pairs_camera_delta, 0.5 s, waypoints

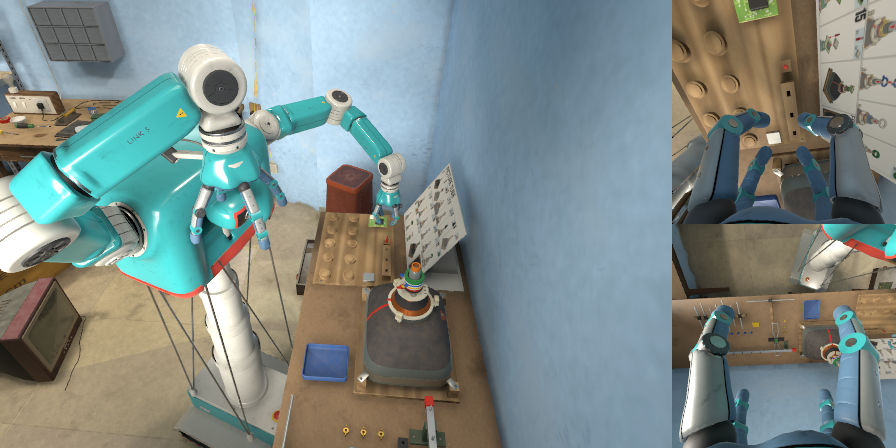R -146 -10 628, 2 77 64, 80 -39 45, 126, tips 0 -73 123, 72 0 123, 0 72 123, -72 0 123. L 179 -22 1437, 0 77 63, 86 -32 39, 45, tips 0 29 123, 29 0 123, 0 -29 123, -29 0 123. Base. Camera 1806, -1 -77 -63

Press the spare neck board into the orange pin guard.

R: position x=+0 y=+0 z=+0 | L: position x=-9 y=-27 z=+148 rotation rx=+0.2 ry=-26.8 rz=-21.9 grip=-1 thumb thumb_x=+0 thumb_y=+0 thumb_z=+0 index index_x=-1 index_y=+0 index_z=+0 middle middle_x=+0 middle_y=+0 middle_z=+0 ring ring_x=+1 ring_y=+0 ring_z=+0 | base forward=+0 left=+0 turn_left=+0.0
